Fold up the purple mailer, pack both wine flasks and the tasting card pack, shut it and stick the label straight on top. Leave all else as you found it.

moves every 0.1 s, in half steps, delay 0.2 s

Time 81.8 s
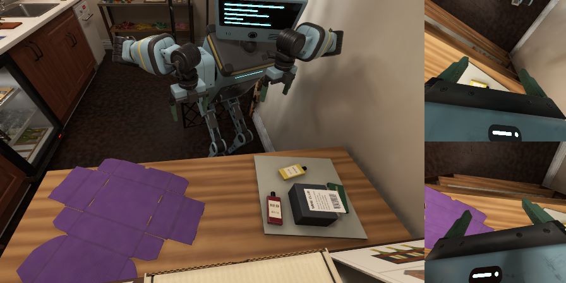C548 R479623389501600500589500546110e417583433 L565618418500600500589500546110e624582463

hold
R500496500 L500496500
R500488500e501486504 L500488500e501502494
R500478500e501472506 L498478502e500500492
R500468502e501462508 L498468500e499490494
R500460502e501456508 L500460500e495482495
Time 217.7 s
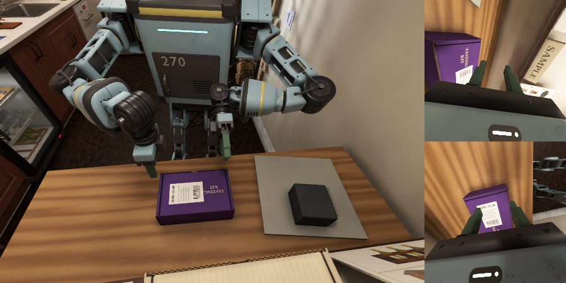C548 R459626333500600500488500599060e394585376 L512623337510544411505410456040e582591381

done
